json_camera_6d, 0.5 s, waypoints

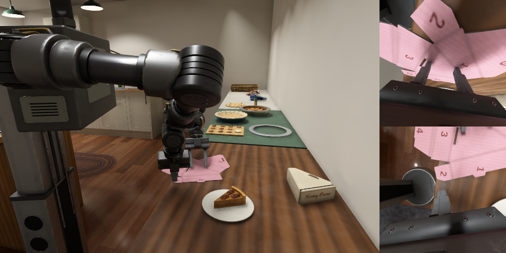R -58 194 819, -2 81 58, 99 -5 10, 0. L 39 173 984, 7 97 -25, 100 -5 8, 55. Base. Camera 1320, -2 -96 -28
{"right": {"position": [-0.058, 0.194, 0.819], "rotation": [-0.111, -0.581, 0.806, 0.994, -0.049, 0.101], "gripper": 0.000}, "left": {"position": [0.039, 0.173, 0.984], "rotation": [-0.063, 0.250, 0.966, 0.996, -0.049, 0.078], "gripper": 0.055}, "base": [0.000, 0.000, 0.000]}

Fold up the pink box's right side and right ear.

{"right": {"position": [-0.083, 0.199, 0.825], "rotation": [-0.122, -0.627, 0.769, 0.992, -0.049, 0.117], "gripper": 0.000}, "left": {"position": [-0.033, 0.181, 0.985], "rotation": [-0.090, 0.241, 0.966, 0.993, -0.049, 0.104], "gripper": 0.056}, "base": [0.000, 0.000, 0.000]}
